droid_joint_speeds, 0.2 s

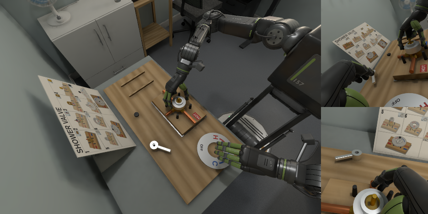R joints 15 75 -13 117 71 -54 51, 465 -315 95, 8 46 -89, 99 -17 0, 75, tips 16 2 125, 24 92 126, 6 92 126, -10 41 62, -22 40 56. L joints 52 33 -46 115 66 -57 12, 460 -13 149, 8 -44 -89, -56 72 -41, 96, tips 15 12 123, 21 -106 124, 4 -106 125, -13 -107 122, -28 -104 102. Torso joints 394. Camera 707 -55 720, -22 -41 -88, -81 58 -7

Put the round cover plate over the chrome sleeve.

[0.19, 0.03, 0.03, 0.02, 0.13, -0.18, 0.01, 0.22, 0.000, 0.000, 0.000, 0.000, 0.000, 0.000, 0.000, 0.000, 0.000, 0.000, -0.001, 0.006, 0.000, 0.000, 0.000, 0.00, 0.00, 0.00, 0.00, 0.00, 0.00, 0.00, 0.00, 0.000, 0.000, 0.000, 0.000, 0.000, 0.000, 0.000, 0.000, 0.000, 0.000, 0.000, 0.000, 0.000, 0.000, 0.000, 0.000]
